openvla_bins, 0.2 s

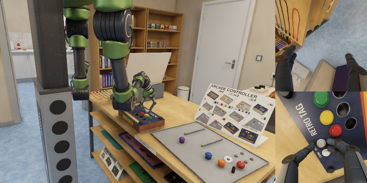R 70 122 1262, -8 95 29, -98 -2 -21, 31, tips 0 -25 145, 12 23 146, -12 23 147. L -501 -23 1464, -20 64 74, -51 58 -63, 126, tips 0 75 145, 12 -74 147, -12 -74 147. Base. Camera 1366, 4 -96 -29

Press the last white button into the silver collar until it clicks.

116 123 125 124 124 140 63 128 128 128 128 129 128 128 128 128 128 128 128 128 128 128 255 128 128 128 128 128 128 128 128 128 128 128 128
